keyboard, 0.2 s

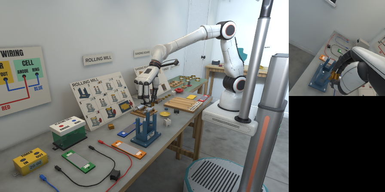R 30 341 863, 4 99 -9, -64 -5 -76, 21, tips 21 43 176, 34 86 178, 9 86 178, -15 60 79, -31 60 72. Base. Camera 527, 0 33 94, 100 0 0

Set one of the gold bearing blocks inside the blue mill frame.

> d4 f7 s18 q3 x15
